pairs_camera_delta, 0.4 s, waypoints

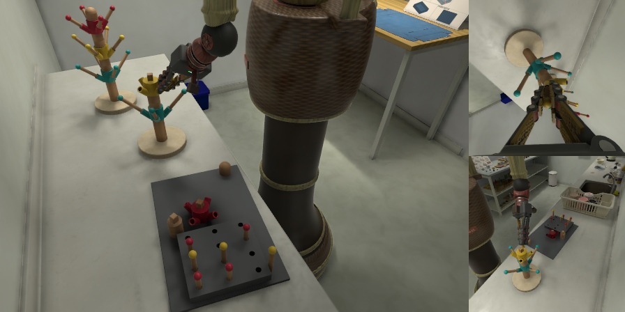R -199 -204 938, -60 22 77, -80 -12 -59, 10. Base. Camera 697, -1 -76 -65

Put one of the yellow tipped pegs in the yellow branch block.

position x=-1 y=-2 z=+0 rotation rx=-1.8 ry=+2.1 rz=-1.5 grip=-10 | base forward=+0 left=+0 turn_left=+0.0
